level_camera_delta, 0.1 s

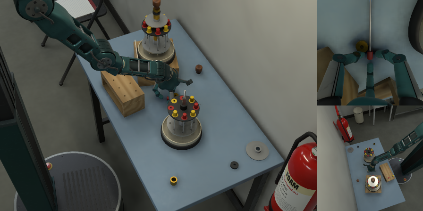R 54 1488 1214, 0 100 0, -66 0 -75, 32, tips 0 -25 152, 21 12 152, -21 12 152. Base. Camera 1503, 1 79 62, 100 -1 0

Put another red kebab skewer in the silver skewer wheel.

R502500500500500500501t500500501i501500500m499500500 B500500500
